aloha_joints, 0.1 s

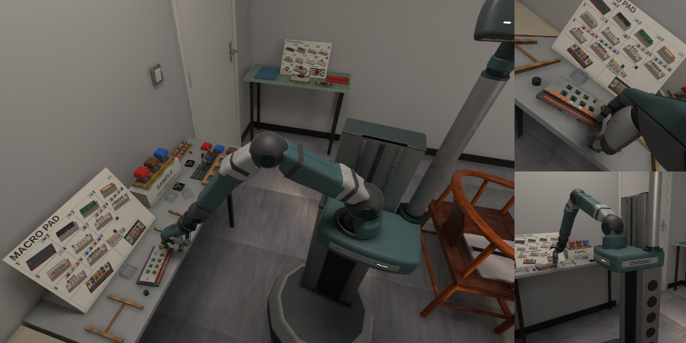R joints 70 53 93 -5 14, 302 -595 793, 14 2 -99, 16 -99 0, 17, tips 15 25 124, 15 70 126, 6 43 74. Torso joints 617. Base. Camera 696 -68 1691, -69 -31 -65, -41 91 1
[1.220, 0.932, 1.628, -0.082, 0.237, 0.18, 0.015, 0.025, 0.124, 0.015, 0.070, 0.126, 0.006, 0.043, 0.074, 0.617, 0.000, 0.000, 0.000]

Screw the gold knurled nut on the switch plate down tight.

[1.217, 0.934, 1.623, -0.079, 0.237, 0.18, 0.015, 0.025, 0.124, 0.015, 0.070, 0.125, 0.006, 0.044, 0.074, 0.617, 0.000, 0.000, 0.000]
